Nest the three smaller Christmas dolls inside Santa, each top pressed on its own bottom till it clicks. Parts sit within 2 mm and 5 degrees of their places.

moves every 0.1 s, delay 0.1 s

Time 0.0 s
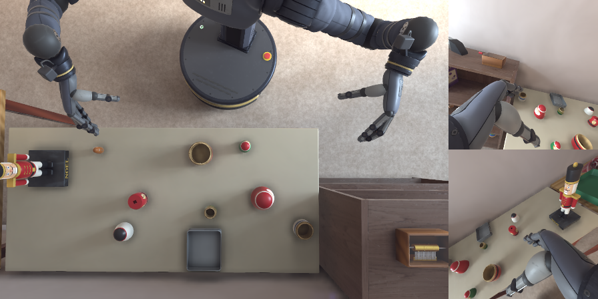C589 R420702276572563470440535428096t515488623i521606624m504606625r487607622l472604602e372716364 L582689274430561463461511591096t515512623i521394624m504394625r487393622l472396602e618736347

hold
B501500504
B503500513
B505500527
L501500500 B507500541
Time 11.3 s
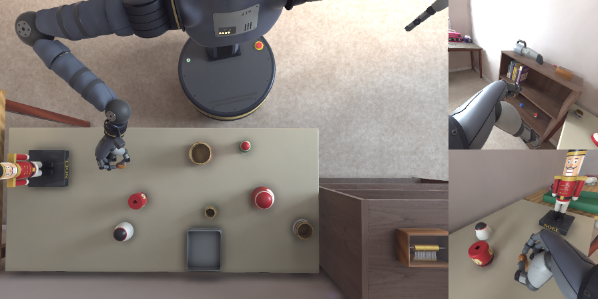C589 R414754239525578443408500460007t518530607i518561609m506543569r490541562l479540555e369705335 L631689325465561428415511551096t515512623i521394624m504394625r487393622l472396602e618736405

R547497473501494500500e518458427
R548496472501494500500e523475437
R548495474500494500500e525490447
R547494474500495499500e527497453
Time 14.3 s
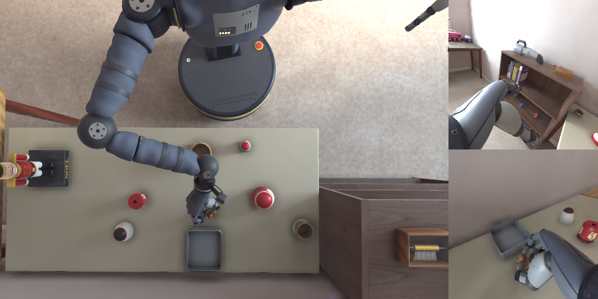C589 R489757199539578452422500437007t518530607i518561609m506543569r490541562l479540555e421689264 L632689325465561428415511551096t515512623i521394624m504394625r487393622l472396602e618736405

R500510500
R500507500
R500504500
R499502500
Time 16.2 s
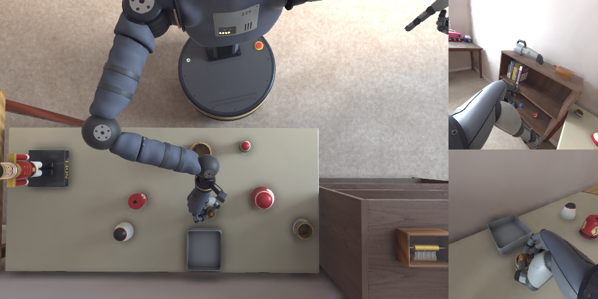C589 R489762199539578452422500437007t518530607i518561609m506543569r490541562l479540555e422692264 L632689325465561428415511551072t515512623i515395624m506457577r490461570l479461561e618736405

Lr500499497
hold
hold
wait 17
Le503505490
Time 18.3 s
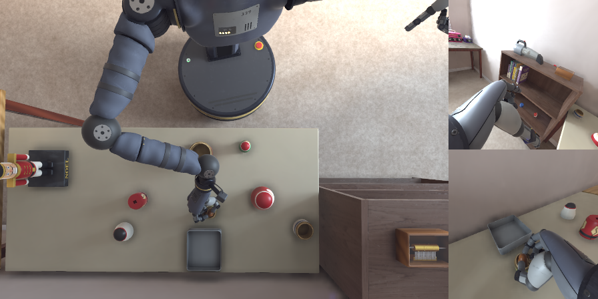C589 R489762199539578452422500437007t518530607i518561609m506543569r490541562l479540555e422692264 L632689325465561428415511551072t515512623i515395624m506457574r490460567l479461559e618736405

Le506508480
Le507509477
Le506507478
Rt499502498m500500499r500500499 Lt500499500i500502501e506507478
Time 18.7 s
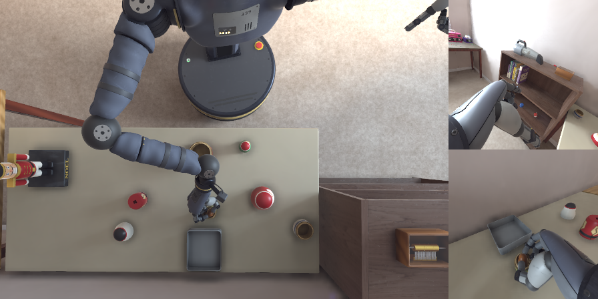C589 R489762199539578452422500437007t518530607i518561609m506543569r490541562l479540555e422692264 L632689325465561428415511551072t515512623i515395624m506457574r490460567l479461559e620739398

Rt499501499i500498499 L498501497500501500500t500491502i500515502e504505483
R500500500500499500500t500499500i500501500m500500501r500500501 L497504491501502500500t500489501i500517501e502503492
Rt500498500i500502500m500500501r500500501 L494508482501504500500t500485501
R500499499t500496501i500503500 L489512473501507500500t500488500i500510500
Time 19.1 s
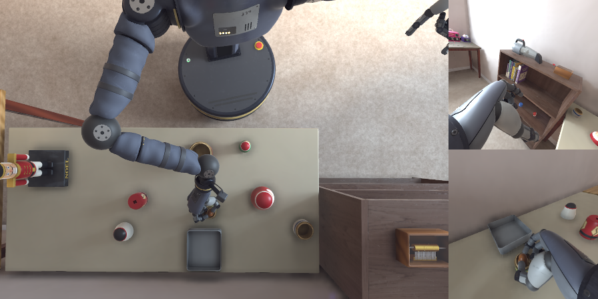C589 R489762199539578452423500436008t518529607i518562609m506543569r490541562l479540555e422692264 L631690322464561430416511552055t515503625i515410625m506457574r490460567l479461559e622741392

R499495500t500496500i500504500 L485516464502509500500t500489500i500506500
R498490502t499490500i499511499m500500502r500500502l500500502 L482519459502509499500t500489500i500506500
R494484502t498489501i498513499m500500503l500499503 L480520457502509499500t500496500i500505500
R489477501501501501500t498492500m500500504r500500502e489484505 L479521457502509499500t500497500
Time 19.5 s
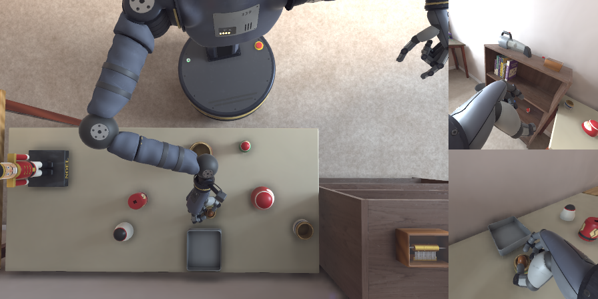C589 R488760200540578452423500436020t517522607i518569608m506543570r490541563l478540556e421691264 L624697307456563437423509563037t515489625i515418625m506457574r490460567l479461559e622741391

R478477497502503501500t499497499r500500502l501499502e486483507 L477522457502509499500t500501500i500501500
R466482494503505502500m500500502 L475522458502508499500t500490499i500510499m500500499r500500498l500500499
R455488493503507502500 L473522460502507499500t500498500i500501500m500499500r500500499l501500500
R450491493502508502500r500500501l500500501 L471522461502506499500t500492499i500508499m500500499
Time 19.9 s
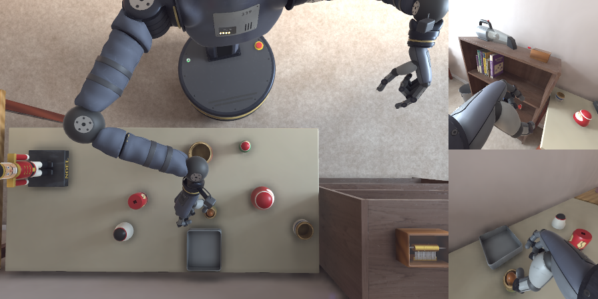C589 R477751198535581452420500441029t516517607i516577608m506543574r490541565l479539559e415685268 L614707289448566445432508573029t515485624i515425625m506457574r490460566l479461559e625738388

R449493494501509501500 L470523463502505499500t500502500i500495500m500500501r500500501l500500501
R450494495500511500500 L469524465502504498500t500502500
R450493497499512499500e478498516 L467524467502503498500
R451493498498512499500e479497517 L466523470502502498500e516478475
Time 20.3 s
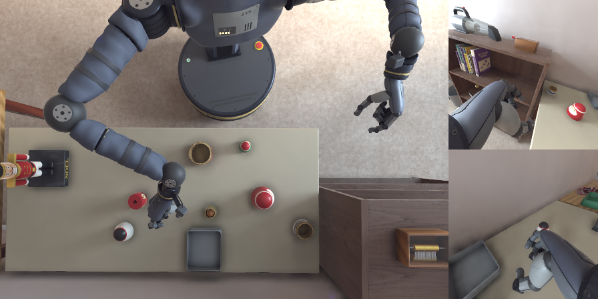C589 R455748196528581449412500453029t516517607i516577608m506543574r490541566l479539560e403684274 L600717274446569452438506578031t515484624i515422625m506457574r490460566l479461560e632730383

R454494499497511499500 L465523473502501498500e505501464
R458495499497511499500 L463523474502500498500e494522454
R467495499498509500500 L460523474502499498500
R477497499499506500500 L458524477502499498500
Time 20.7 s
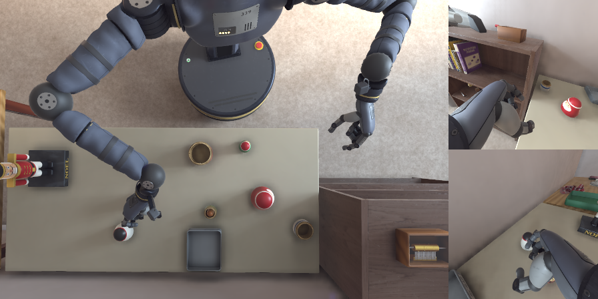C589 R436745195520579442405500468029t516517607i516577608m506543574r490541566l479539560e395684281 L585727262447572455440505580032t515485624i515421625m506457574r490460566l479461560e634729368

R487498499499503500500 L456524480502498498500
L455523484503497498500
L453522488503497499500
L452522492502497499500
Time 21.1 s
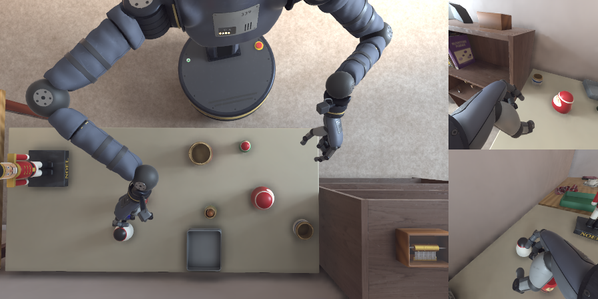C589 R431745194518578440404500472029t516517607i516577608m506543574r490541566l479539560e392684283 L566737254451575456437504578032t515485624i515421625m506457574r490460566l479461560e623743348

L452520498502496499500
R500500501 L452518505502495499500
L453515514501496500500e464519485
L454513522500497502500e467518493
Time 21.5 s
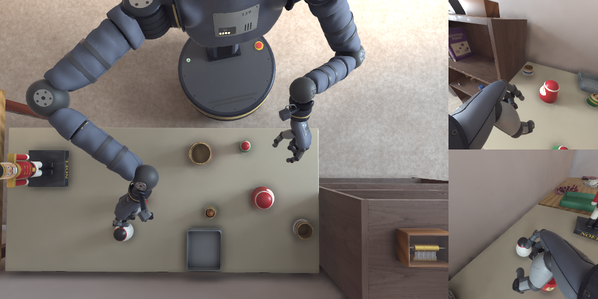C589 R431745194518578440404500471029t516517607i516577608m506543574r490541566l479539560e392684283 L546746254454577456433503574032t515485624i515421625m506457574r490460566l479461560e606754336

L459511526500497502500e469517499
L465511525500498502500e472515503
L474512517500499502500e480511505
L484511508
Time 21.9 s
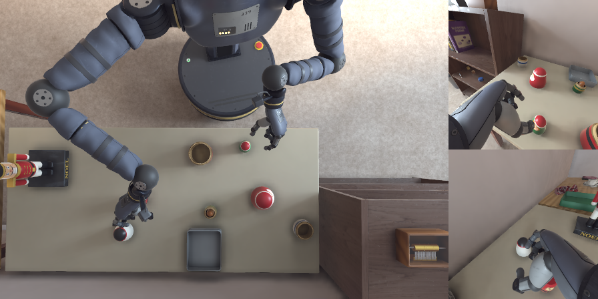C589 R431745194518578440404500471029t516517607i516577608m506543574r490541566l479539560e392684283 L529751264454575454430501571032t515485624i515421625m506457574r490460566l479461560e593761334

L492508502
L497505499
hold
hold
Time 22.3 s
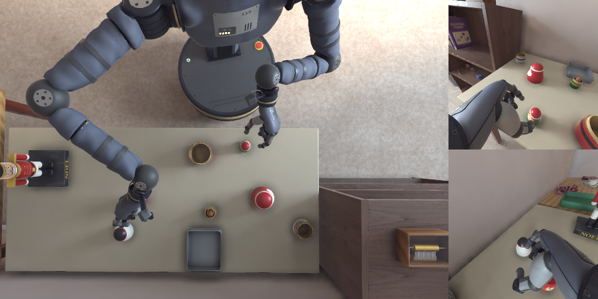C589 R431745194518578440404500471029t516517607i516577608m506543574r490541566l479539560e392684283 L526754265453575453430500571032t515485624i515421625m506457574r490460566l479461560e590763336

L500500500
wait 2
L498503498
L496508496
L493514494
L491518491
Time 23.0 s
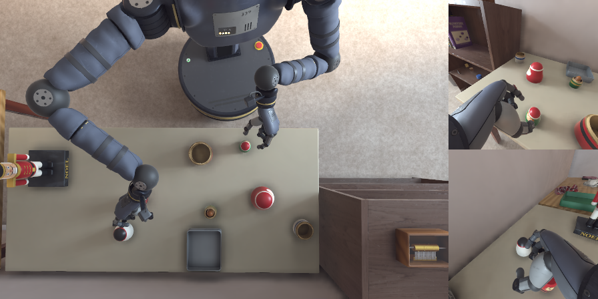C589 R431745194518578440404500471029t516517607i516577608m506543574r490541566l479539560e392684283 L525755264453575454430500571032t515485624i515421625m506457574r490460566l479461560e589764336

L491517491
L492513493
L495509496e498500499
L497507497e500499499
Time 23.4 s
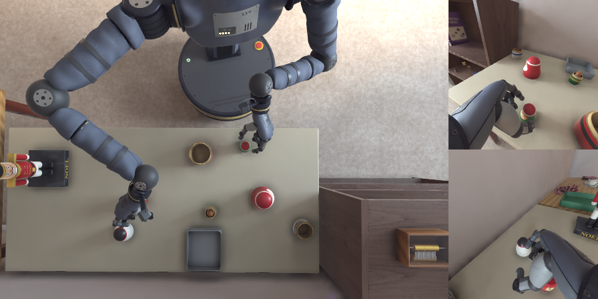C589 R431745194518578440404500471029t516517607i516577608m506543574r490541566l479539560e392684283 L521762260453575454430500571032t515485624i515421625m506457574r490460566l479461560e587765337

hold
hold
hold
Lt500494500i500504500
L500500500
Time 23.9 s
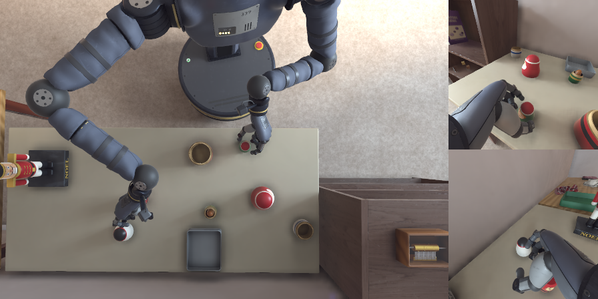C589 R431745194518578440404500471029t516517607i516577608m506543574r490541566l479539560e392684283 L520764259453575454430500571032t515485624i515421625m506457574r490460566l479461560e587765337

Li500505500
Lt500496500i500504500
Lt500496500i500504500
Li500504500
Lt500496500i500504500
Lt500496500
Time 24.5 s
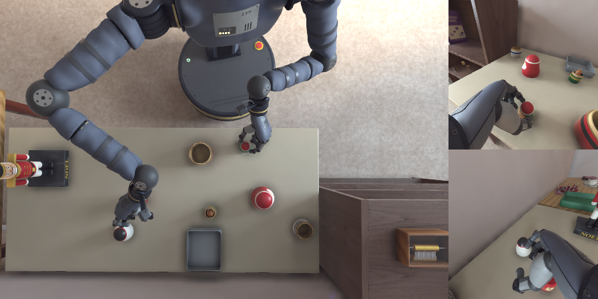C589 R431745194518578440404500471029t516517607i516577608m506543574r490541566l479539560e392684283 L520764259453575454430500571020t515477624i515428625m506457574r490460566l479461560e587765337

Lt500496500i500504500
Lt500498500i500502500
Lt500493498i500507498m500500498r500500498l500500498
Lt501488497i502512497m500500497r500500497l501500497
Lt501487497i502513497m500500497
Lt501486496i502513497m500500497r500500497l501499497
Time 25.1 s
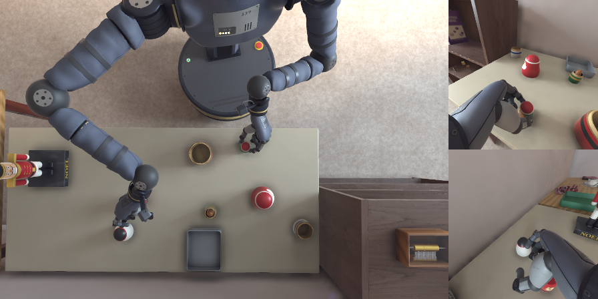C589 R431745194518578440404500471029t516517607i516577608m506543574r490541566l479539560e392684283 L520764259453575454430500571016t515474624i515430625m506457573r490460565l479461558e587765337

Lt501487497i501513497m500500497r500500497
Lm500500497l500500498
Lm500500497r500500497l500500498
L500497500
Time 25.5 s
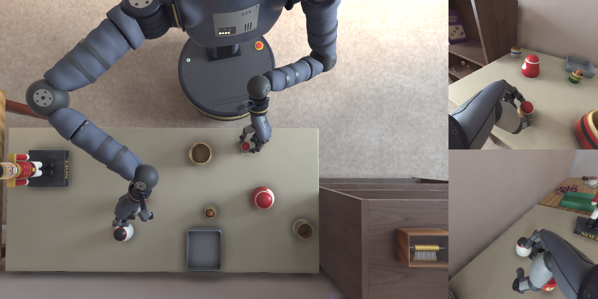C589 R431745194518578440404500471029t516517607i516577608m506543574r490541566l479539560e392684283 L520764259453575454430500571016t515474624i516431625m506457569r490460561l479460555e587765337

L500492500m500500497r500500497l500499498
L499485497
L496479491m500500497r500499498l500499498
L491478481500501500500
